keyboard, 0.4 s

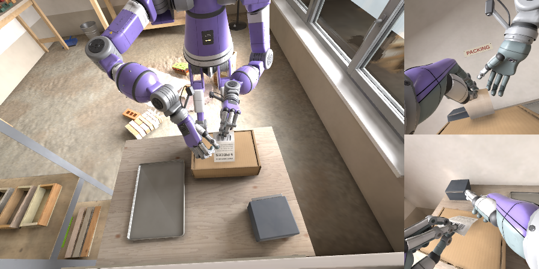R -20 543 356, 63 75 18, 5 19 -98, 0, tips 65 96 80, 23 80 105, 5 84 111, -14 79 105. L 20 529 377, -27 47 -84, -15 84 52, 0, tips 15 -41 124, 24 -51 125, 6 -53 124, -10 -43 56. Base. Camera 690, -9 81 58, 99 10 0

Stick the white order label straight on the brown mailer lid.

R> d42 f12 s11 L> a1 f32 w16 k2 thumb 0 4 2 index 0 -2 1 middle 0 -2 1
